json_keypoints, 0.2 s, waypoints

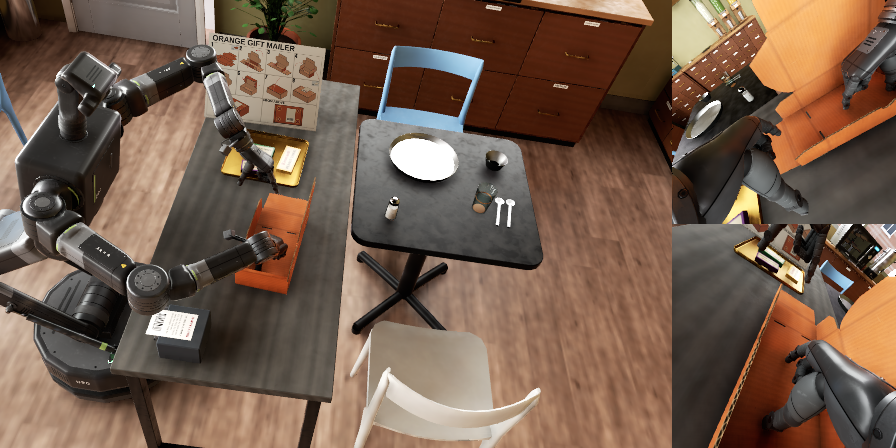R 584 -55 15, -7 1 -100, 22 98 0, 60, tips 14 -4 124, 15 98 125, 6 43 74, -10 40 66, -21 39 60. L 518 164 101, -1 -14 -99, -100 6 0, 72, tips 15 12 123, 15 -105 124, 6 -44 74, -10 -40 66, -22 -39 59. Base. Camera 738 -1106 1385, 2 67 -74, 99 11 13
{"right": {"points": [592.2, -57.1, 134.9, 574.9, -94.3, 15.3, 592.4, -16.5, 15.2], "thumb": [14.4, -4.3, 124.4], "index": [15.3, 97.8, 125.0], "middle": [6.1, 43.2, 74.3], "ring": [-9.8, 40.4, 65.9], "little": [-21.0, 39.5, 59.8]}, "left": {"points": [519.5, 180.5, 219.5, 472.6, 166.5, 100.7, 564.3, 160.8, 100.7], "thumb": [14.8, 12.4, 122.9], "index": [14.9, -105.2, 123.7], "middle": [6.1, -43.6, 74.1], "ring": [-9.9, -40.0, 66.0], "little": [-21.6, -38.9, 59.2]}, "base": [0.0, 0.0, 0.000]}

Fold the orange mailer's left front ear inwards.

{"right": {"points": [592.2, -58.1, 120.0, 574.2, -88.2, 0.8, 588.3, -25.5, 0.1], "thumb": [15.8, 3.9, 125.6], "index": [14.7, 98.4, 124.8], "middle": [6.1, 43.5, 73.7], "little": [-21.7, 39.2, 59.1]}, "left": {"points": [521.2, 179.3, 216.6, 477.8, 165.0, 97.9, 562.3, 159.8, 97.8], "thumb": [14.8, 4.4, 124.9], "index": [14.9, -95.2, 125.7], "middle": [6.2, -44.1, 73.5], "ring": [-9.9, -40.0, 65.7], "little": [-21.4, -38.9, 59.3]}, "base": [0.0, 0.1, 0.000]}
